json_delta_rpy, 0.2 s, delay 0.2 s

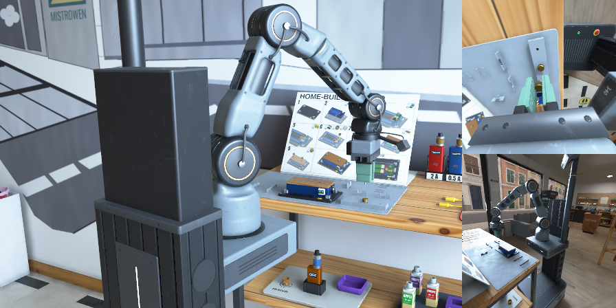R 422 -164 934, 0 0 -100, -98 -17 0, 14. Base. Camera -756 -711 1281, 74 64 -21, 65 -76 -3

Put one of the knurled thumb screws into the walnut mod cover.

{"arm": {"position": {"x": -2.9, "y": 57.8, "z": -0.7}, "grip": 0.08}}
